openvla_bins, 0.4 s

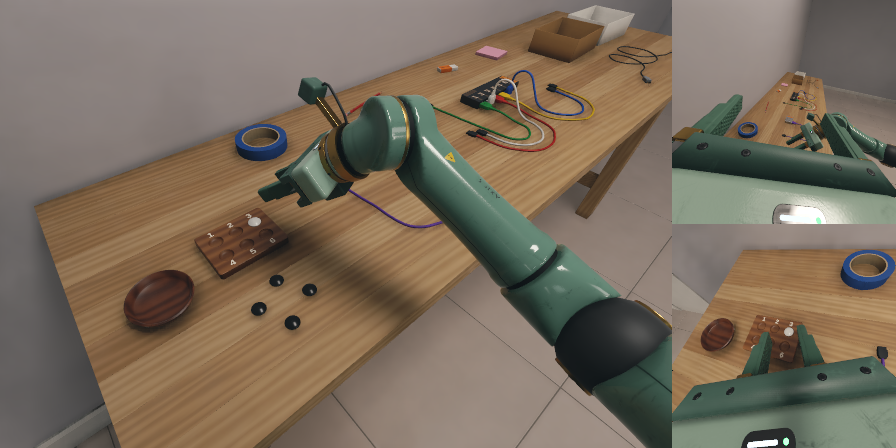R -87 -58 528, -73 19 66, 42 -64 65, 36. L -258 -186 238, 59 -51 62, 80 48 -36, 110. Camera 447, 0 -71 -70

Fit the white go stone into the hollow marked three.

done
